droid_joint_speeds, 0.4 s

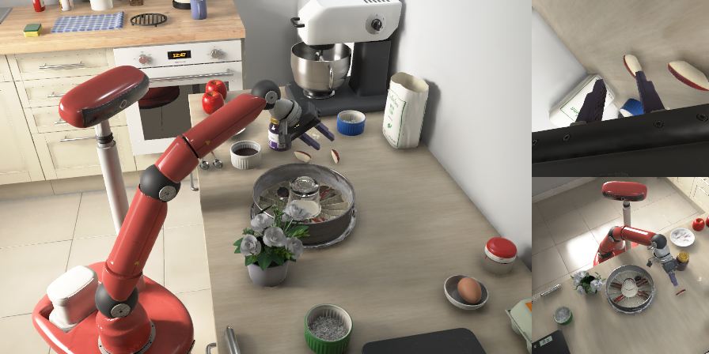R joints -59 21 7 46 -17 69 127, 389 535 985, 50 51 -70, -69 -25 -68, 41. Torso joints 194. Camera 952 -533 1706, -47 67 -58, 82 57 -1

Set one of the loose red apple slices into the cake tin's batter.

[-0.10, 0.19, 0.04, -0.16, -0.20, 0.15, -0.54, 0.71, 0.000]
